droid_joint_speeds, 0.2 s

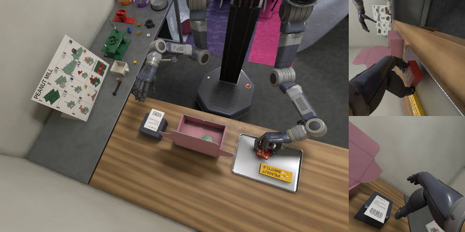R joints -11 25 45 113 28 -65 -38, 566 -320 218, 67 1 -74, 74 1 67, 96, tips 15 -12 123, 21 106 124, 4 106 125, -13 107 122, -28 104 102. L joints 20 40 11 59 49 -92 -138, 618 278 38, 68 -13 -72, 17 99 -2, 50, tips 15 -13 124, 24 -78 125, 7 -78 125, -10 -40 61, -21 -40 55. Torso joints 551. Base. Camera 886 52 1008, -30 -25 -92, -33 93 -14

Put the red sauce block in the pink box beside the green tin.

[0.00, 0.00, 0.00, 0.00, 0.00, 0.00, 0.00, 0.00, 0.000, 0.000, 0.000, 0.000, 0.000, 0.000, 0.000, 0.000, 0.000, 0.000, 0.000, 0.000, 0.000, 0.000, 0.000, -0.13, 0.08, -0.03, 0.38, 0.01, -0.18, 0.43, 0.63, 0.000, 0.000, 0.000, 0.000, 0.000, 0.000, 0.000, 0.000, 0.000, 0.000, 0.000, -0.007, -0.001, -0.001, -0.006, 0.000, 0.000, 0.000, 0.00]
